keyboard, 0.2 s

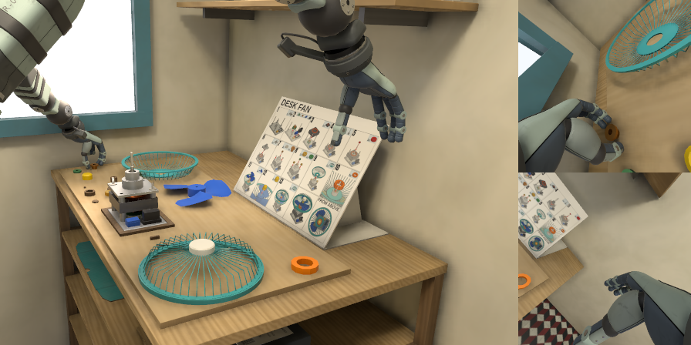R 158 157 704, 0 100 0, 86 0 52, 81, tips 13 -10 103, 18 89 104, 3 90 105, -11 90 102. L -493 441 1450, 1 100 2, -49 3 -87, 33, tips 13 -16 104, 20 -62 105, 5 -62 105, -9 -34 55. Base. Camera 469, 1 30 96, 100 -4 0

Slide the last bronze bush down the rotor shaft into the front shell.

L> x8 thumb 0 -2 0 index 0 2 0 middle 0 3 0
